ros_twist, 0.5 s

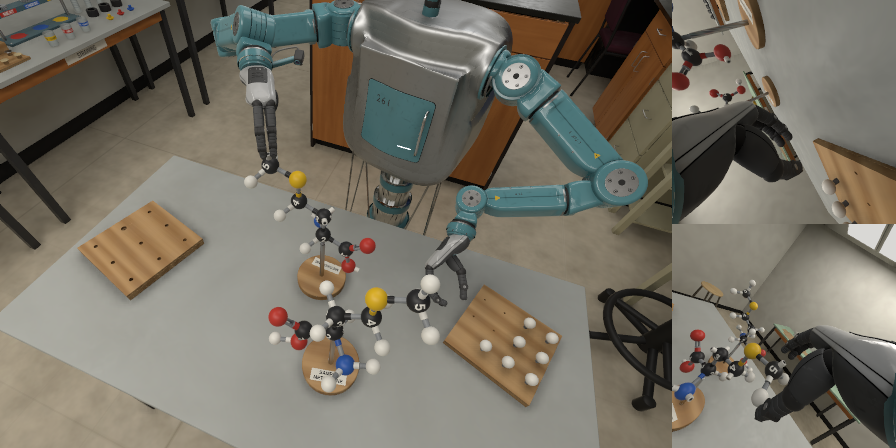R 539 -70 360, 27 28 -92, 69 61 38, 88, tips 15 -5 124, 24 98 125, 6 98 125. L 437 357 83, 51 72 -47, -76 63 14, 34, tips 15 -22 125, 24 -71 126, 6 -71 125. Base. Camera 918 338 779, -54 -35 -77, -59 81 5

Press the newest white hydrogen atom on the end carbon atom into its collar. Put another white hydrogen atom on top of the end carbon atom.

right_twist: {linear: {x: 0.000, y: 0.000, z: 0.000}, angular: {x: 0.00, y: 0.00, z: 0.00}}
right_gripper: {position: 0.088}
right_thumb: {thumb_x: 0.000, thumb_y: 0.000, thumb_z: 0.000}
right_index: {index_x: 0.000, index_y: 0.000, index_z: 0.000}
right_middle: {middle_x: 0.000, middle_y: 0.000, middle_z: 0.000}
left_twist: {linear: {x: 0.042, y: 0.140, z: -0.042}, angular: {x: -0.24, y: -0.12, z: 0.58}}
left_gripper: {position: 0.034}
left_thumb: {thumb_x: 0.000, thumb_y: 0.000, thumb_z: 0.000}
left_index: {index_x: 0.000, index_y: 0.000, index_z: 0.000}
left_middle: {middle_x: 0.000, middle_y: 0.000, middle_z: 0.000}
cmd_vel: {linear: {x: 0.000, y: 0.000}, angular: {z: 0.000}}
